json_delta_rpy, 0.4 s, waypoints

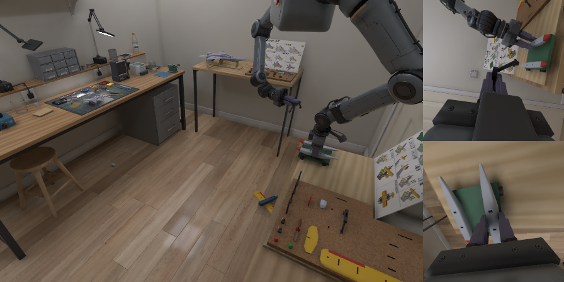R 175 -97 883, 9 19 -98, -41 -89 -21, 25. L 96 117 1035, 65 -76 0, 0 0 -100, 9. Base. Camera -252 -1047 1534, -6 84 -55, 100 8 1

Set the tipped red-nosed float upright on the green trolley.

{"right": {"position": {"x": 0.0, "y": 0.0, "z": -10.0}, "rotation": {"roll": -0.5, "pitch": 0.4, "yaw": 0.0}, "grip": 0.00}, "left": {"position": {"x": 0.8, "y": 0.0, "z": -0.7}, "rotation": {"roll": -0.1, "pitch": 0.2, "yaw": 0.0}, "grip": 0.00}, "base": {"forward": -0.4, "left": -0.1, "turn_left": 0.0}}
